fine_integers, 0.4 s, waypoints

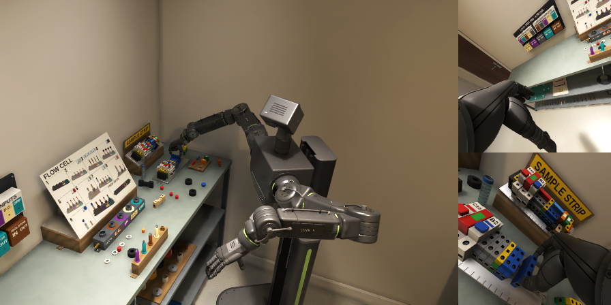R 397 -662 72, 0 1 -100, 84 -53 -1, 25, tips 13 13 104, 12 64 105, 6 38 53, -9 35 47, -18 35 43. L 362 465 351, 0 0 -100, -100 0 0, 81, tips 13 10 103, 18 -89 104, 3 -90 105, -11 -90 102, -24 -88 86. Base. Camera 589 1232 1193, -22 -84 -49, -97 21 8
39734,-66243,7211,-27456,-15111,13,2540,1265,1287,10436,1199,6379,10533,567,3794,5304,-868,3516,4723,-1823,3548,4252,36216,46489,35087,22200,-22203,-22,8060,1260,1032,10331,1775,-8902,10426,334,-8951,10525,-1057,-9013,10209,-2368,-8785,8575,0,0,0

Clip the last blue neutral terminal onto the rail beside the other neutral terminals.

40338,-65343,6578,-27504,-15140,-169,1060,1376,3204,10047,1463,4455,10073,570,3796,5296,-793,3448,4811,-1761,3462,4320,36197,46548,35070,22205,-22203,-9,8060,1260,1032,10331,1775,-8902,10426,334,-8951,10525,-1057,-9013,10209,-2368,-8785,8575,16,22,8
